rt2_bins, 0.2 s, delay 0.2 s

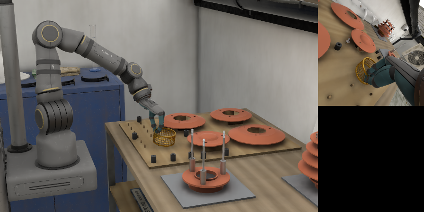R 405 -3 60, 0 0 -100, 51 -86 0, 0, tips 13 33 104, 21 43 106, 5 44 105. Base. Camera -35 -1578 628, 26 92 -28, 96 -28 -1

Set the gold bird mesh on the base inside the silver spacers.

0 128 95 146 126 125 151 255 128 128 128 127 127 128 128 128 128 128 128 128
